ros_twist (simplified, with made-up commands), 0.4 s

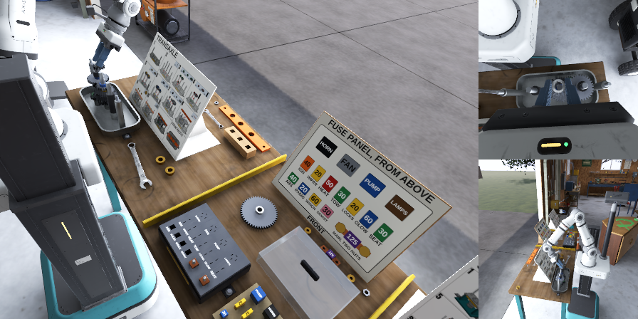R 280 -234 211, -6 57 -82, 99 11 0, 25. Base. Camera -777 -122 774, 56 -43 -71, -49 -86 13

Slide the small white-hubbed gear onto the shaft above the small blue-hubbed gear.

twist: {linear: {x: 0.000, y: 0.000, z: -0.061}, angular: {x: 0.00, y: 0.00, z: 0.00}}
gripper: {position: 0.000}
cmd_vel: {linear: {x: 0.000, y: 0.000}, angular: {z: 0.000}}
